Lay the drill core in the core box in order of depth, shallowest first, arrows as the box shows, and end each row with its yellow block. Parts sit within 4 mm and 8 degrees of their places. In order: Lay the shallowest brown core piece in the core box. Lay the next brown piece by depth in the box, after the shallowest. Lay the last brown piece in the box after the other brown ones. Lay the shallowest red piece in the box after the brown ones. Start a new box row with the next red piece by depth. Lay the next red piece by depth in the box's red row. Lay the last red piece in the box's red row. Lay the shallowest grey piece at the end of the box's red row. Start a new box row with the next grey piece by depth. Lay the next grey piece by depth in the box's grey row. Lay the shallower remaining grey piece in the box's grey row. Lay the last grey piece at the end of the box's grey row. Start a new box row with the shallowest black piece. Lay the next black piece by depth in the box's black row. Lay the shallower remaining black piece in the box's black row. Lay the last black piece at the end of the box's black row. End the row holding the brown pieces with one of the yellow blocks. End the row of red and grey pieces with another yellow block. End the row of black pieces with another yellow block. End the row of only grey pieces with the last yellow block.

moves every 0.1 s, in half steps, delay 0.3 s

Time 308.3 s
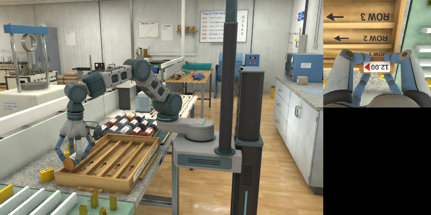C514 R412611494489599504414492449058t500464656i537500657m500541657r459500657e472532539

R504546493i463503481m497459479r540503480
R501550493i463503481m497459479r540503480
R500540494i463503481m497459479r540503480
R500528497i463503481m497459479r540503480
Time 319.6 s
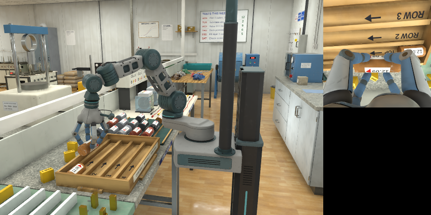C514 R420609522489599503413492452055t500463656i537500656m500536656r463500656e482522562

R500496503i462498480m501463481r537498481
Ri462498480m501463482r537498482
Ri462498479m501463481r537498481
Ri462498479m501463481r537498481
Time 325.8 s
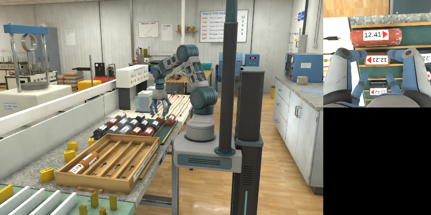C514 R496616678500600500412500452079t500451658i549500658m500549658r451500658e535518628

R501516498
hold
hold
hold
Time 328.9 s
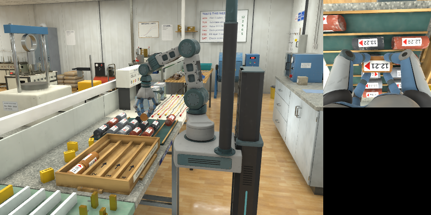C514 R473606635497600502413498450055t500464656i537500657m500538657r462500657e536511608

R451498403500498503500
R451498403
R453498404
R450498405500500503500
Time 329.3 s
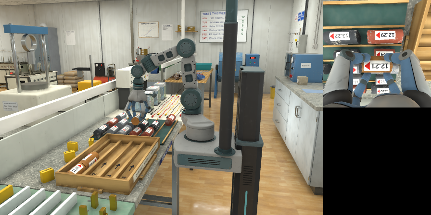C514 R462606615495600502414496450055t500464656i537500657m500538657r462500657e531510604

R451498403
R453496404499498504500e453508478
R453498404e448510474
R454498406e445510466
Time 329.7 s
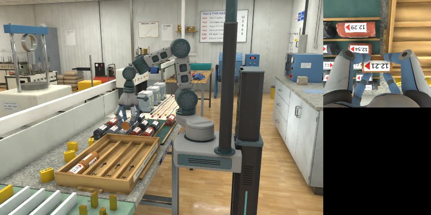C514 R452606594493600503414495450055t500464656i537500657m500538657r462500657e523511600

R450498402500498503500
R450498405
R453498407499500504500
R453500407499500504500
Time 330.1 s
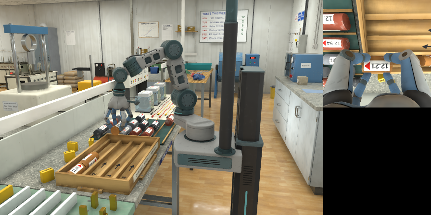C514 R443606576492600502414494449055t500464656i537500657m500538657r462500657e511512594

R454506409502498504500
R464514425
R475522450
R487520476
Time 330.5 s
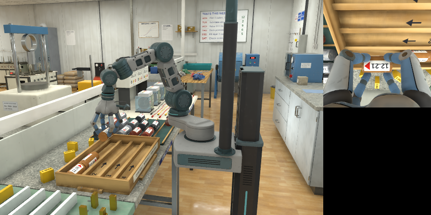C514 R430606554490599503415493449055t500464656i537500657m500538657r462500657e499515583

hold
R501500498499500502500
hold
hold
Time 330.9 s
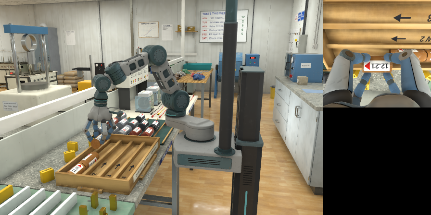C514 R425611544489599504415493448055t500464656i537500657m500538657r462500657e490518575

R500516500
R498536499
R498548496t500522491m499461479r539501479
R498548493
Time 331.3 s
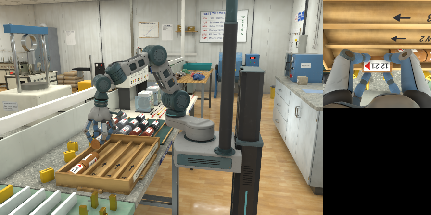C514 R425611544488599503415492448055t500464656i537500657m500538657r462500657e490518575

R500538494
R501526498
hold
R500500500
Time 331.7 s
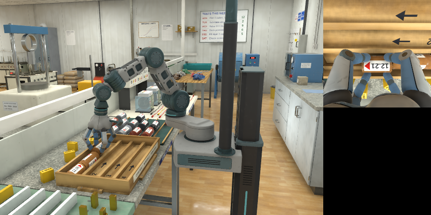C514 R425622543489599503415492448055t500463656i537500657m500537657r462500657e487520573

Ri461501480m499461480r539501480
R500498500
R502500501t500517494i470501486m499470486r531501486
R502498501t500506499i489500497m500489497r511500497
R500496500t500499500i501500500m500501500r499500500
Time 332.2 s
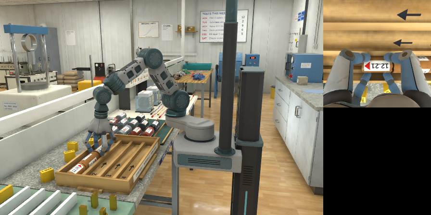C514 R425624543488599503415492448055t500463656i537500657m500537657r462500657e485522572

R500494500t500497500i503500500m500503500r497500500
R502492501t500495500i505500500m500505500r495500500
R506478502t500490501i510500500m500510500r491500500
R512460508
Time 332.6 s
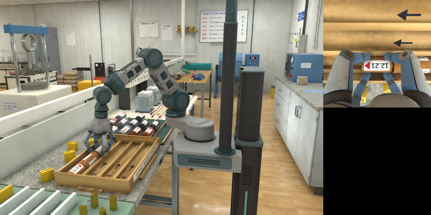C514 R425624543488599503415492448058t500462656i539500657m500539657r461500657e485521572

R526442525i506500500m500506500
R543436545500502497500
R558452568
R567476581500500494500
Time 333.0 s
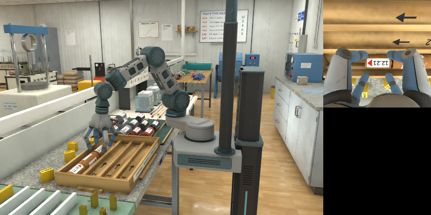C514 R427618544488599503415491448076t500453657i547500657m500548657r453500657e488519573

R569492588
R568498590500500494500
R570500591498500493500
R570500591498500493500
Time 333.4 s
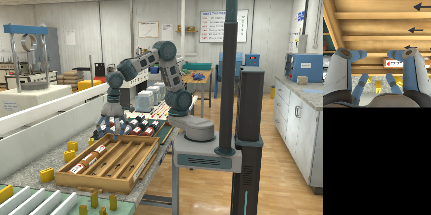C514 R438609556490599503415493449078t500452657i549500657m500549657r452500657e502513585

R570500591500500494500
R568500590500500494500
R568500590500500494500
R568502590501500493500
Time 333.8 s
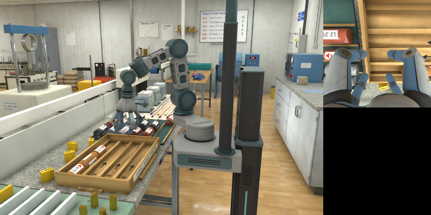C514 R455609578493600501414495448078t500452657i549500657m500549657r451500657e518511596

R566512586501500493500
R560522578500500494500
R543532555
R524536531
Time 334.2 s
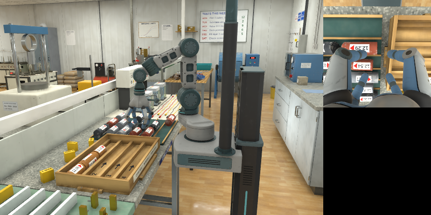C514 R470609597497600501415498448078t500452657i549500657m500549657r451500657e533510602

R508526512
hold
hold
hold
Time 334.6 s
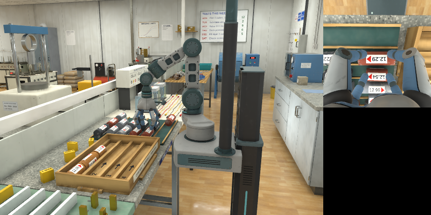C514 R478616607499600500415499448078t500452657i549500657m500549657r451500657e538510603

hold
hold
R498518499500500497500
R498536499
R498538499
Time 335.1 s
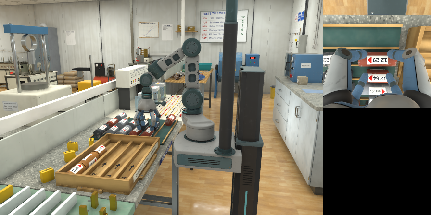C514 R478617607499600500414499448078t500452657i549500657m500549657r451500657e538510603

R500530500
R500516500
R500506500
hold
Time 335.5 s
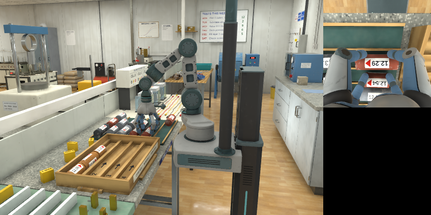C514 R478622607501600500415501448078t500452657i549500657m500549657r451500657e532510603

hold
Rt500504500i496500500m500496500r504500500
hold
Rt500504500i496500500m500496500r504500500
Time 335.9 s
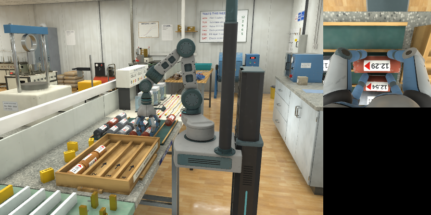C514 R478625607500600500414500448078t500452657i549500657m500549657r451500657e530510603

Rt500504500i496500500m500496500r504500500
Rt500504500i496500500m500496500r504500500
Rt500504500i496500500m500496500r504500500
Rt500499500i496500500m500496500r504500500
Rt500501500i499500500m500499500r501500500
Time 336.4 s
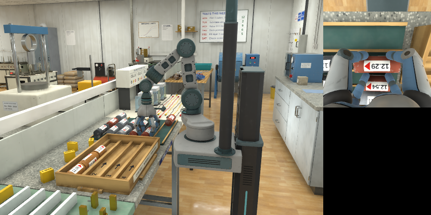C514 R478625607500600500414500448067t500457657i543500657m500544657r457500657e531510603

Rt500511497i484500496m500484496r516500496
Rt500522492i469500488m500469488r531500488
R500498500t500528488i459500480m500459480r541500480
R500488500
R500472500t500523491
R497446497m500464482
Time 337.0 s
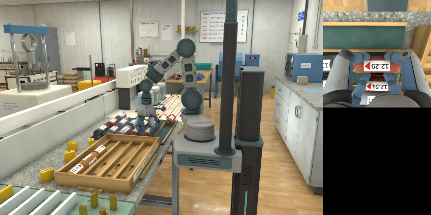C514 R478624607500600500414500448059t500461656i539500657m500539657r461500657e531510603

R491422492
R468424473500500503500
R442440451502500504500
R423464437502500504500
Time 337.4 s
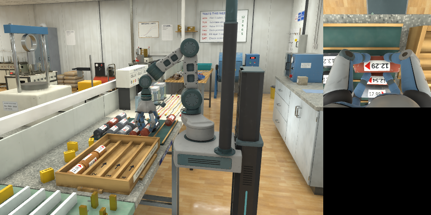C514 R478617607500600500414500448054t500464655i537500656m500537656r462500656e535510603

R418484430500500506500
R416494429501500508500
R416496429501500508500e428508480
R416498429502500507500e426512476
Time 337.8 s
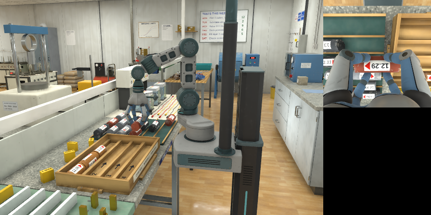C514 R465606596498600501414499448054t500464655i537500656m500537656r462500656e533510602

R421500430502500507500
R421502430501500508500
R425508436499500507500
R447516455500500506500
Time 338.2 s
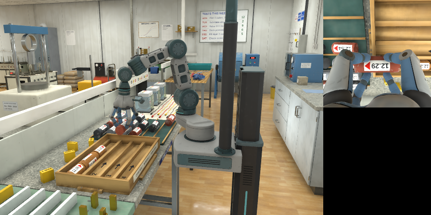C514 R447606581493600503414495449054t500464655i537500656m500537656r462500656e517511597

R467522471
R485514487
hold
R502496501
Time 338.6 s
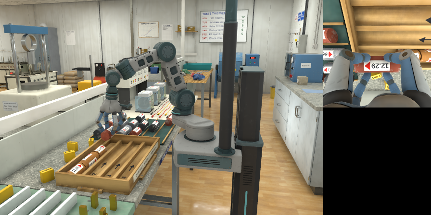C514 R433609570490599503415493449054t500464655i537500656m500537656r462500656e503514590

hold
R501500498499500502500
R501516498
R501532498
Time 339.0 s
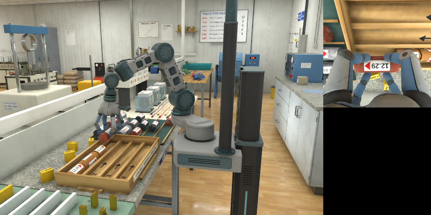C514 R431611569489599503415492449054t500464655i537500656m500537656r462500656e500515588

R500544494502500501500
R499546492
R501538493
R500524497
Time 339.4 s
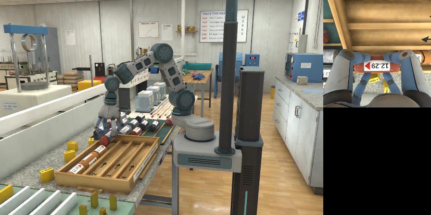C514 R431615568488599503415491449054t500464655i537500656m500537656r462500656e499516588

R502510501
R502500501
hold
hold
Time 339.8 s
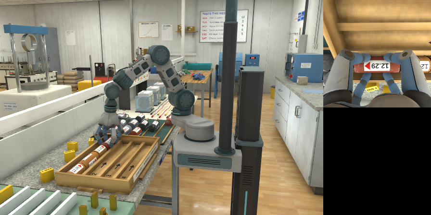C514 R431624567488599504415491449054t500464655i537500656m500537656r462500656e495518586

R500498500t500517494i471499487m500472487r529499487
Rt500506499i490500497m500490497r510500497
R501496498t500499500i501500500m500501500r499500500
R501492498t500497500i503500500m500503500r497500500
R504480501t500495500i505500500m500505500r495500500
R509466505500504500500t500490501i510500500m500510500r491500500
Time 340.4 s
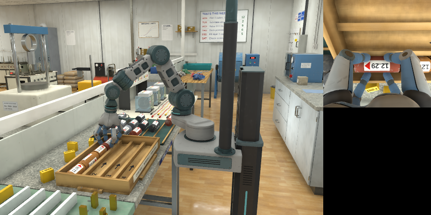C514 R431624567488599503415491449056t500463656i538500656m500538656r462500656e495518586

R521450518497516500500i509500501m500509501r492500501
R532438533496528499500t500494501m500506501
R548448554493546499500
R558468573493562499500
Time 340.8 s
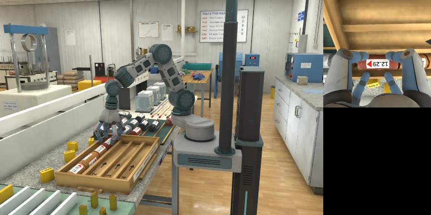C514 R432619568487599503413491451070t500455656i545500657m500545657r455500657e497517587

R564486586491570498500r499500500
R564496589491572498500
R564500589491572498500
R564500589493572496500
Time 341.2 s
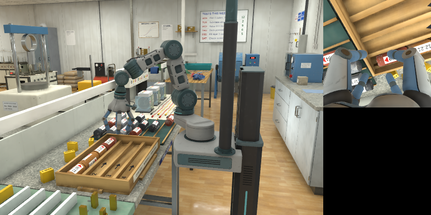C514 R443609580488599503402489487078t500452657i549500657m500549657r452500657e511512594

R562500590493574496500
R562500587494574498500
R562498587494572498500
R564498589494572498500
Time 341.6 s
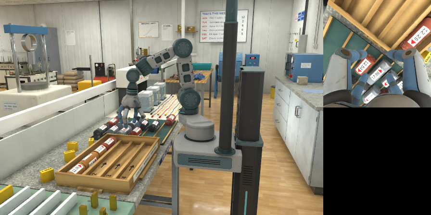C514 R456609597491600502406490534078t500452657i549500657m500549657r451500657e525510601

R564500589494572498500
R562500587497572497500
R562500587497572497500e531504510
R561500589497574497500
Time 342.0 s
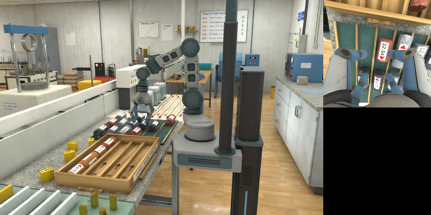C514 R471609618493600501444495582078t500452657i549500657m500549657r451500657e537510604

R564500589497574497500
R562500587497572497500
R562500587497572497500
R564500589497572497500
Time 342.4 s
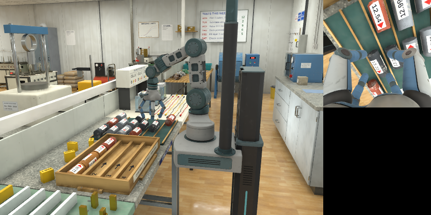C514 R485609637495600501495499600078t500452657i549500657m500549657r451500657e544510606

R564502589498572496500
R562504587500572497500
R557512581500566497500
R548522570500558497500e498512543
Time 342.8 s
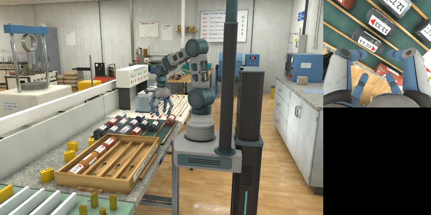C514 R497609654497600500542501591078t500452657i549500657m500549657r451500657e545511610

R532532549501540498500
R518536526501520498500
R506524508501508498500
hold
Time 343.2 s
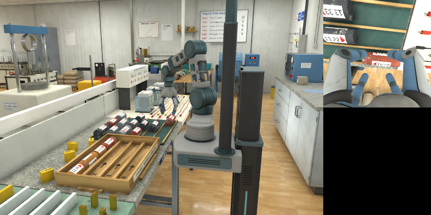C514 R511613672500600499582501557078t500452657i549500657m500549657r451500657e545513618

hold
hold
hold
R500500500
